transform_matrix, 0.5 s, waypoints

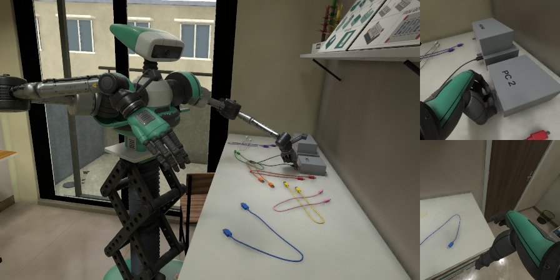R 416 -336 321, 15 44 -88, 94 -34 -1, 96, tips 15 -12 123, 21 106 124, 4 106 125, -13 107 122, -28 104 102. L 512 584 23, 42 19 -89, 43 -90 1, 3, tips 18 -33 106, 18 -60 108, 6 -43 68, -10 -41 61, -21 -40 55. Base. Camera 851 -860 568, -50 81 -29, 84 54 5
right matrix: 0.300 0.942 0.154 0.416 0.830 -0.337 0.444 -0.336 0.470 -0.005 -0.883 0.321; gripper: 0.096; thumb: 0.015 -0.012 0.123; index: 0.021 0.106 0.124; middle: 0.004 0.106 0.125; ring: -0.013 0.107 0.122; little: -0.028 0.104 0.102
left matrix: 0.802 0.427 0.418 0.512 0.382 -0.904 0.189 0.584 0.458 0.008 -0.889 0.023; gripper: 0.003; thumb: 0.018 -0.033 0.106; index: 0.018 -0.060 0.108; middle: 0.006 -0.043 0.068; ring: -0.010 -0.041 0.061; little: -0.021 -0.040 0.055
base: 0.000 0.000 0.000

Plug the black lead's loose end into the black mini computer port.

right matrix: 0.301 0.941 0.154 0.416 0.834 -0.338 0.436 -0.336 0.463 -0.003 -0.886 0.321
left matrix: 0.799 0.431 0.419 0.503 0.386 -0.902 0.192 0.579 0.461 0.008 -0.887 0.025; gripper: 0.000; thumb: 0.017 -0.035 0.105; index: 0.019 -0.055 0.107
